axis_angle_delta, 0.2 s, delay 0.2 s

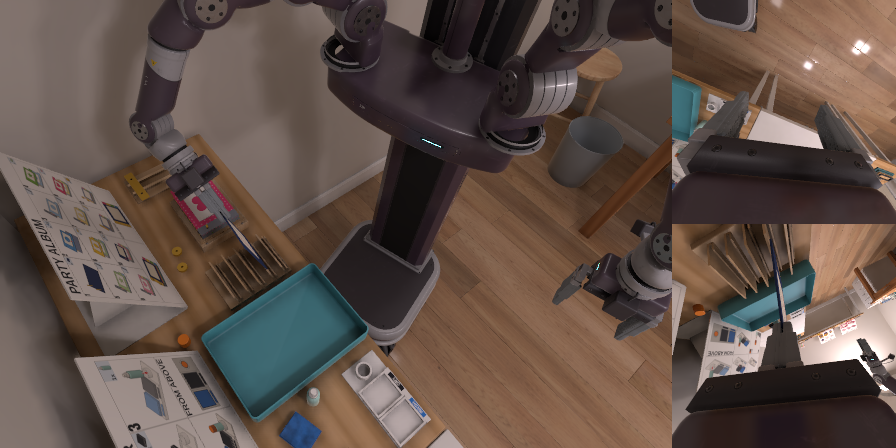R 467 -224 997, 8 76 -64, -91 32 27, 2. L 302 453 1110, 0 0 -100, 0 100 0, 94. Base. Camera 784 231 1765, -48 -27 -83, -56 82 6

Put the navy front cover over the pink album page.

right position: 0.4 -3.5 0.9; rotation: 0.33 0.54 -0.77 15.3; gripper: 0.0
left position: 0.0 0.0 0.0
base: 0.0 0.0 0.0
